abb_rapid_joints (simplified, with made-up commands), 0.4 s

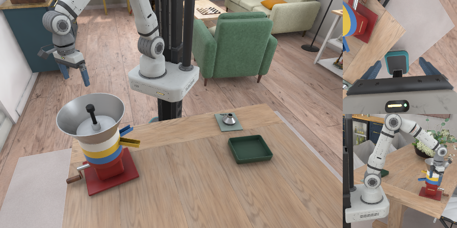R joints 12 10 112 0 58 -12, 490 -94 288, 0 0 -100, 0 -100 0, 107. Torso joints 485. Base. Camera 972 600 756, -67 -35 -66, -47 88 0
MoveAbsJ [12.2,10.1,112.1,-0.1,57.9,-12.0], v10, fine, tool0;
g_MoveTo 106.6;
Set_torso [484.5];
Set_base [0.0,0.0,0.0];

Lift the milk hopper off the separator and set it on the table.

MoveAbsJ [3.9,11.5,102.6,-0.2,66.1,-3.7], v300, fine, tool0;
g_MoveTo 53.1;
